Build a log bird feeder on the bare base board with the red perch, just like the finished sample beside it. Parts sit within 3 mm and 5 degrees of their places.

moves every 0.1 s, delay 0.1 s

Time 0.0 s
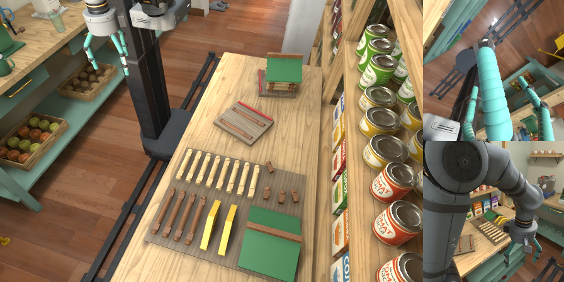C550 R412644458500600500472501404128e430540505

hold
B500498500
B500493500
B500486500
B500479500
B500472500
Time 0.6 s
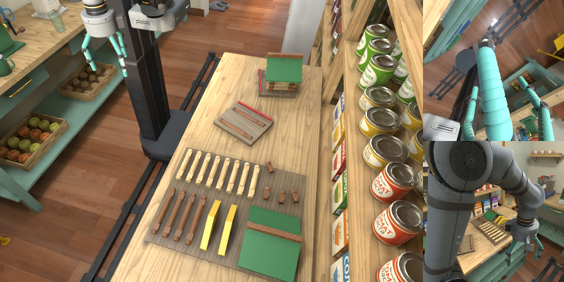C550 R411644454500600500472500404128e429540503

B500466499
B500460499
B500455500
B500449500
B500445499
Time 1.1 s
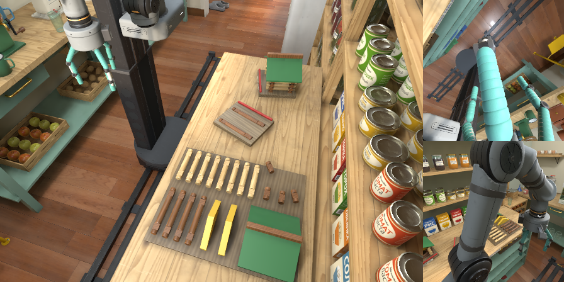C550 R405644433500600500472500404128e423540483

B500441499
B501437500
B501434500
B500432499
B500431499
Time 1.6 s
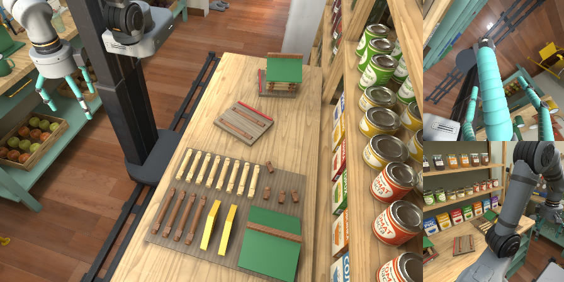C550 R395644400500600500472500404128e414540451

B500430499
B501429499
B501429500
B500431500
B500433499
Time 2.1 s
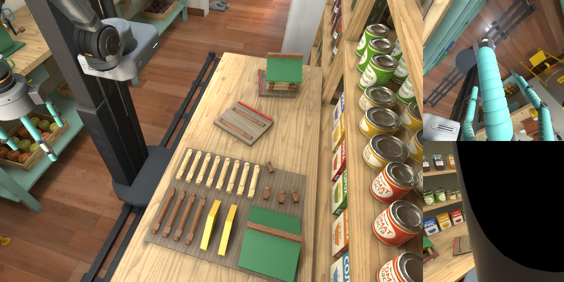C550 R384644362500600501471501404128e402540413

B501436499
B501438500
B500442500
B500446499
B501451499
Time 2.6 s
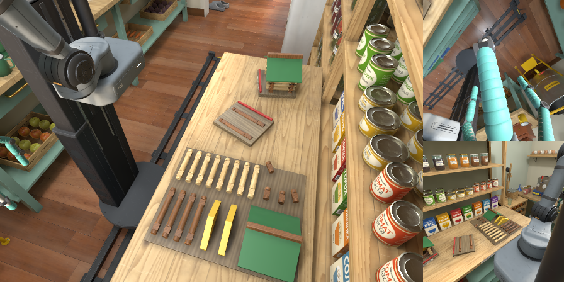C550 R373644329500600501471501404128e392540379

B501457500
B500463500
B500469500
B500474499
B500481499
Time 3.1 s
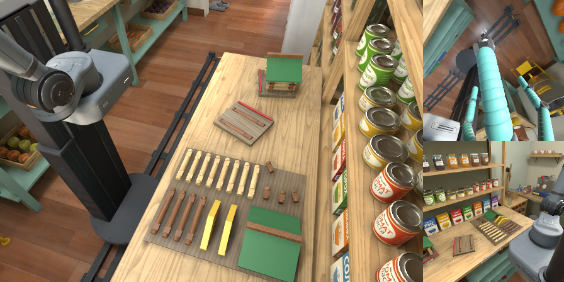C550 R367644308500600501471501404128e386540357

B500489500
B500496501
hold
hold
hold
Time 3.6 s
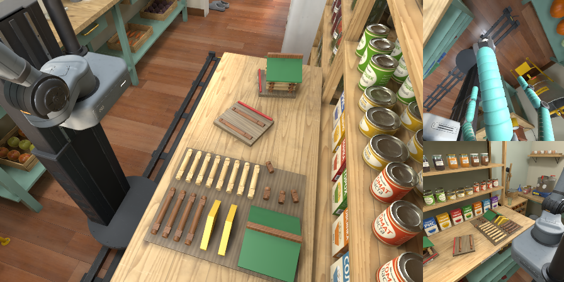C550 R366644305500600500471501404128e384540352

hold
R507497505500499500460
R515495513500498500460
R525498521500497500460
R533503527500495500460
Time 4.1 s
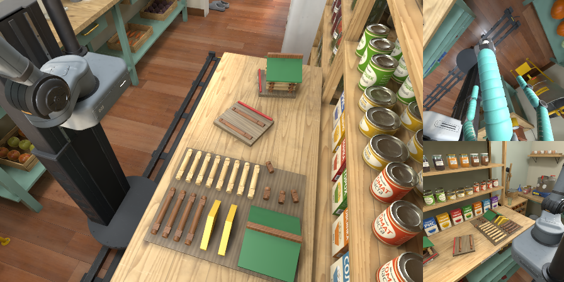C550 R370643308500600500473500404120e386539355

R537508531500494500460
R540510533501494500460
R541512534501495500460
R540512533501495500460
R533511528501495499460
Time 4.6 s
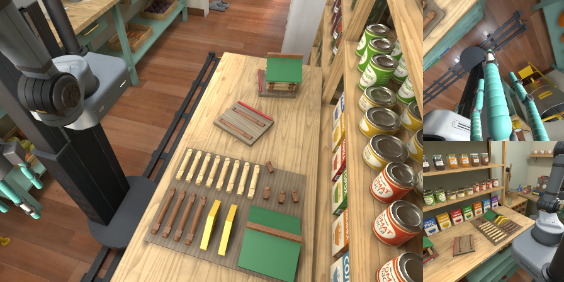C550 R391648326500600500483500401076e399536369

R526509521500496499466e520500512
R522508517500497500500e528500509
R524508519501497500500e531501508
R529510524501496500500e532502512
R532512528500495500500e531502516
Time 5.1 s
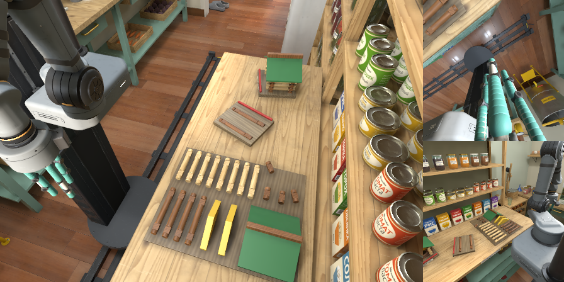C550 R406653338501600500490500400038e413536377

R535514531500495500500e528503518
R538515533500495501500e524504520
R540516533500494501500e522505521
R540516532500494500500e520508520
R541517534500494500500e519507516
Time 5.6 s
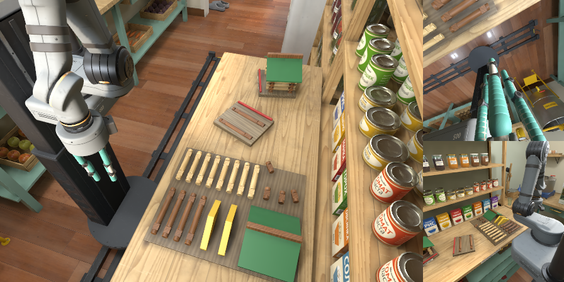C550 R427661355500600500501500400038e427538387

R541518534500494500500e520508516
R540519532501494499500e520512517
R540519533500494499500
R539519533500494499500
R539520532500494499500
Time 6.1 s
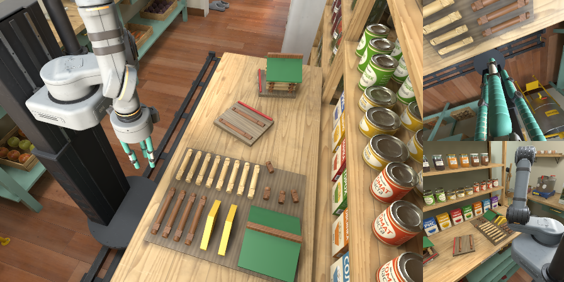C550 R448672374499600500512500401038e439543396

R540523532500494499500
R539524532500494499500
R534523528500495499500
R528523523500496499500
R519520515501497499500
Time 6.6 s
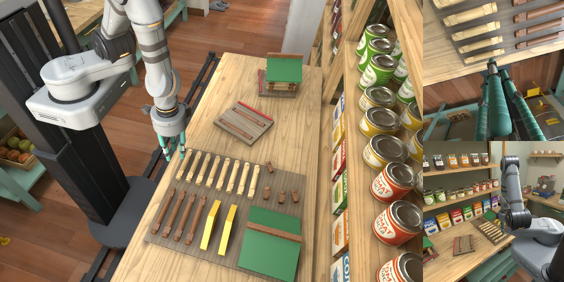C550 R468685391499600500521500402038e456553401

R511516509501498499500
R505509503500499499500
hold
hold
hold
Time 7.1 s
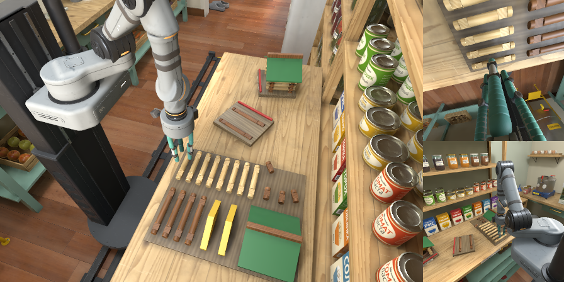C550 R472691394500600500523500403038e463559401

hold
R498505498500499500500
R496511498
R497516498
R499518499
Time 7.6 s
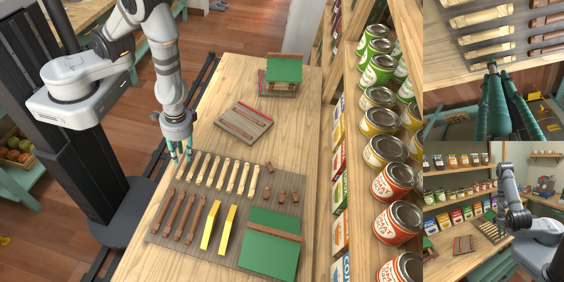C550 R471694393500600500524500403038e464561399

R500517500
R500514500
R500509500500500500500
R501505500
hold
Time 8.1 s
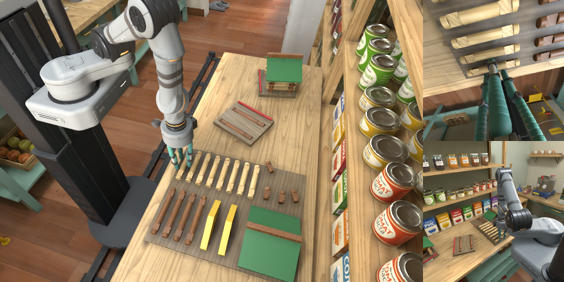C550 R471702393500600500524500403038e468568395

R500500500
R500500500500500500484
hold
hold
hold
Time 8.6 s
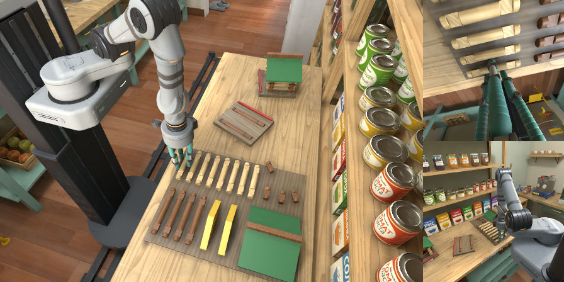C550 R471702393500600500524500403031e468569395

hold
hold
R500498500
R501490502
R503482505500501500500
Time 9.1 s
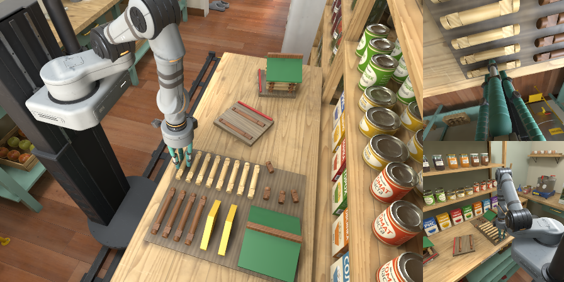C550 R471701393500600500524500403030e468569395

R510476514501503500500
R518473524501504500500
R525477534500506500500e515478528
R528483540500508500500e517485533
R532487542501509500500e506493542
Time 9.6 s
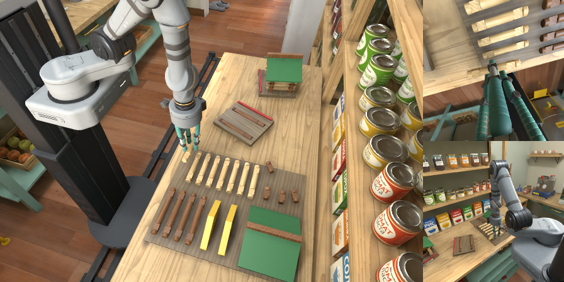C550 R479689405500600500516500401030e469558408

R533491545500508500500e502499545
R531496547500508499500
R532500544501508499500
R533503542501508500500
R532504542501508500500
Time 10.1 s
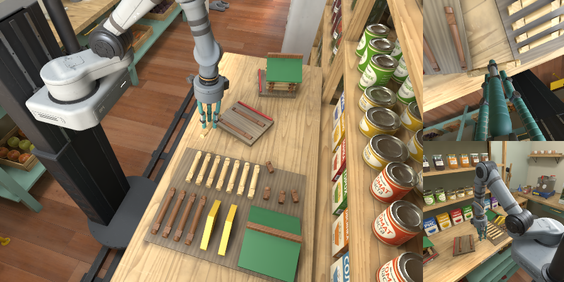C550 R497686429499600500500500400030e472557430

R531507543501508499500
R530509542501508498500
R527511536500507499500
R523513530500506499500
R516514520501504499500
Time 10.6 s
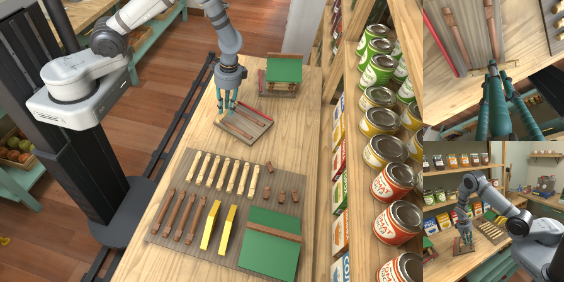C550 R513691452499600500485499401030e479567446

R509512511501502499500
R504507504
hold
hold
hold
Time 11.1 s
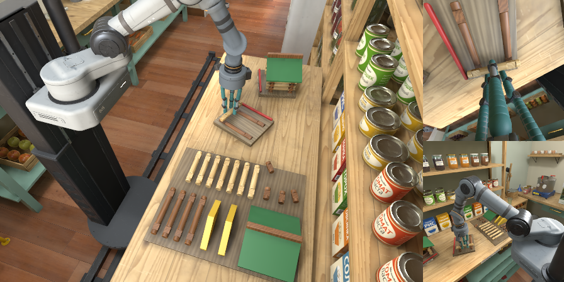C550 R516695456500600501483500402030e482573450

R499503498
R499506498
R499508498
R500509499
R500508500
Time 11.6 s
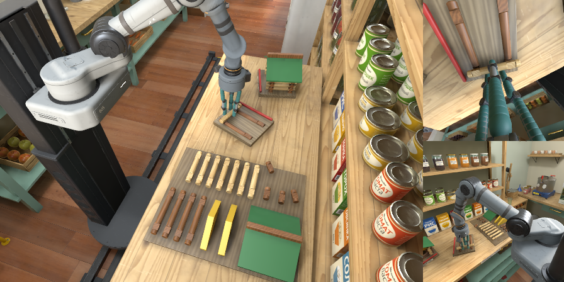C550 R516697456500600500483500402030e483574450

R500506500
R500504500
hold
R500500500
hold
R500500500500500500510
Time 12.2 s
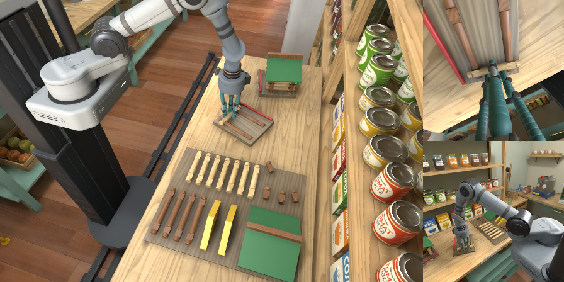C550 R516700456500600501483500402030e484576450

R500500500500500500508
hold
hold
R500498500
R500491499
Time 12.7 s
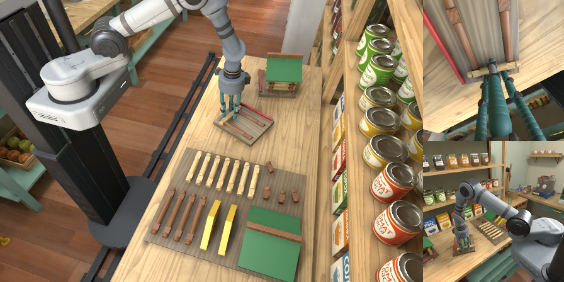C550 R516700456500600501483500402038e484576450

R500483496
R503478485500498500500
R506478472500496500500
R509482461500495500500
R509488455500494501500
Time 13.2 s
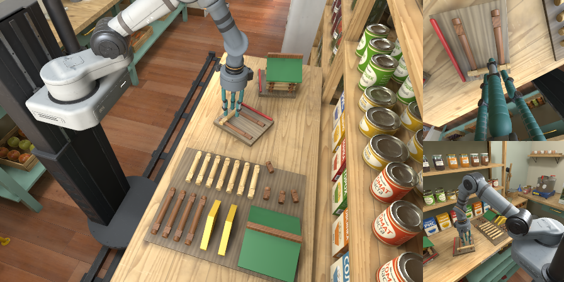C550 R518690447500600501487501401038e482569445

R510492452500493501500
R511495452500492500500
R510498451500493500500
R510500452499493500500
R511501452499493500500
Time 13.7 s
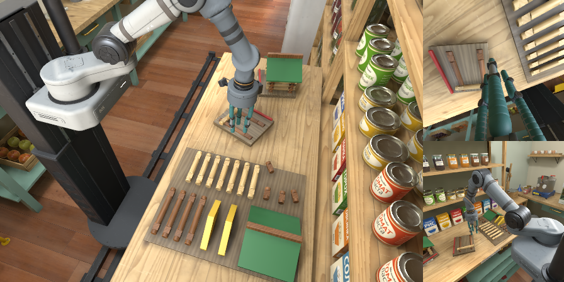C550 R523686421500600501500501400038e485567426

R511502453500493500500
R510504452500493500500e505512469
R510505451499493500500
R510507452499493500500
R511509454500493499500
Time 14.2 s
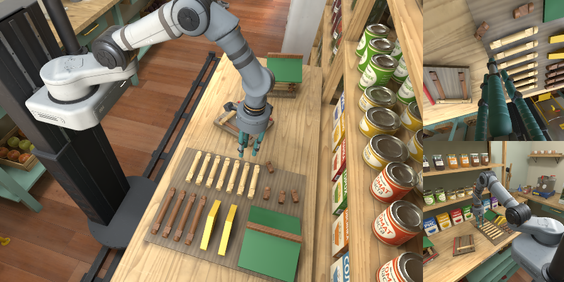C550 R529688394499600501514501401038e489573407

R509511458500494499500
R507511465500495499500
R505511477499497499500
R503510487499498500500
R502506496
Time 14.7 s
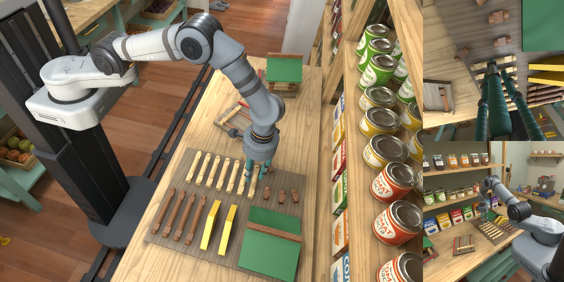C550 R533694375499600501523501403038e492582392

R501502499
hold
hold
hold
R500506501
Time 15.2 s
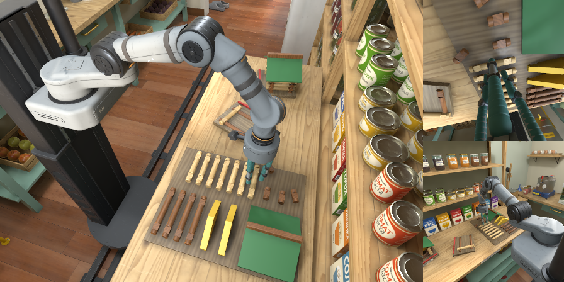C550 R534695375499600500524500403038e492583391

R500511501
R500513501
R500513501
R500509500
R500505500
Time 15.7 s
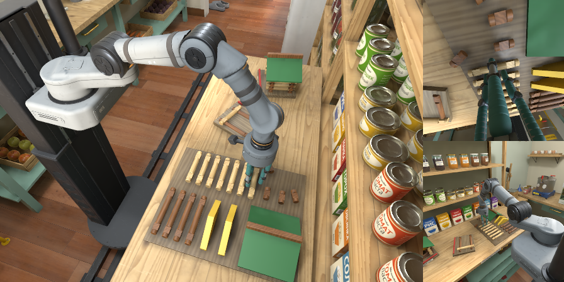C550 R534701375499600500524501403038e494587391

R500502500
R500501500
hold
R500500500500501500484
hold
hold
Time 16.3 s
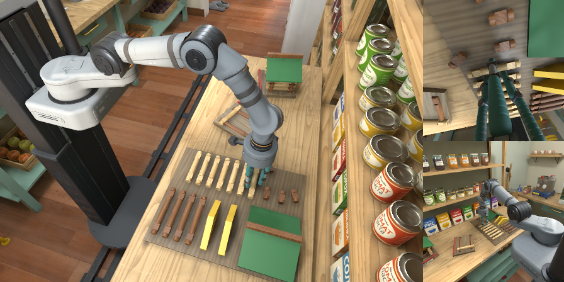C550 R534702375499600500523500403038e494588391

hold
hold
hold
R500499500
R500491501
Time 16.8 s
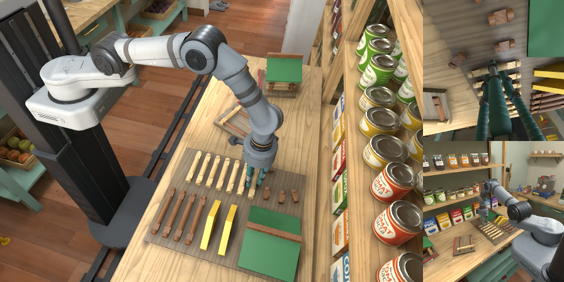C550 R534702375499600500523500403030e494588391

R500482503
R501476514500502500500
R502475527500505500500
R503479539500508500500
R504485547500509501500
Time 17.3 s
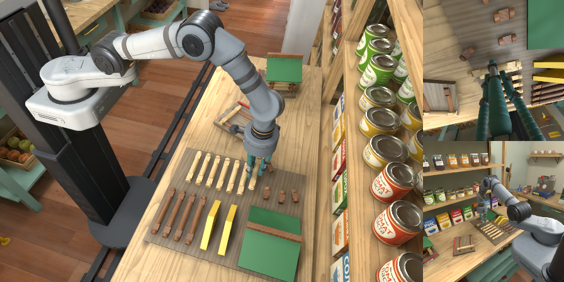C550 R534693381500600500520500402030e492580396

R505492550500509501500
R505497550501510500500
R504500550501510500500
R504502551500509500500
R505505550500509500500
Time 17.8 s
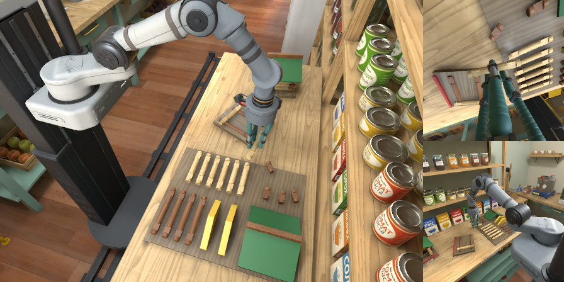C550 R536688408499600501501501400030e492576415

R505507549501509500500
R504510543501508499500
R503512535500507499500
R503512524500505500500
R501512513
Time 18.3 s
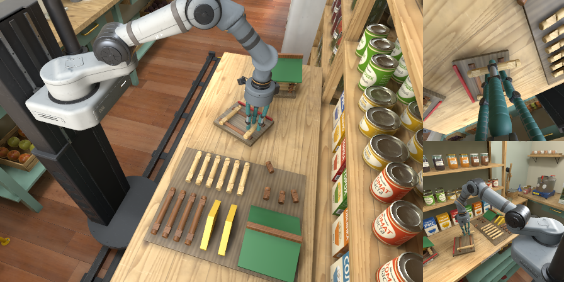C550 R538693433500600500485500401030e493581431

R501507504501501499500
hold
R499499500500500500500
R500500500
hold
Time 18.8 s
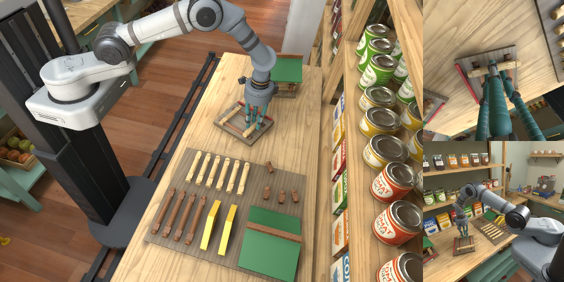C550 R538696437500600501482501402030e494583434

R500501500
R500503500
R500506501
R500509501
R501509500
